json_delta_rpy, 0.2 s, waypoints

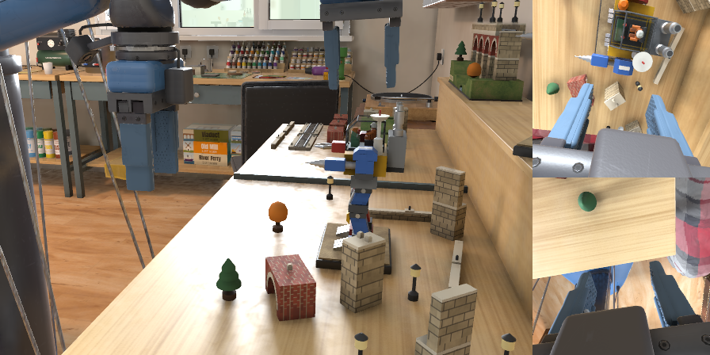R 299 -221 978, 0 0 -100, 0 -100 0, 60. L 522 -71 1071, 6 12 -99, 100 -1 6, 60. Base. Camera 540 -748 1138, -20 94 -29, 98 20 0

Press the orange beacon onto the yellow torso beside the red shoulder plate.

{"right": {"position": {"x": -0.8, "y": -0.8, "z": 0.1}, "rotation": {"roll": -0.2, "pitch": -0.3, "yaw": -0.3}}, "left": {"position": {"x": -0.6, "y": -46.1, "z": 0.0}, "rotation": {"roll": 0.4, "pitch": 0.1, "yaw": 0.1}, "grip": 0.95}, "base": {"forward": -0.2, "left": 0.0, "turn_left": 0.0}}
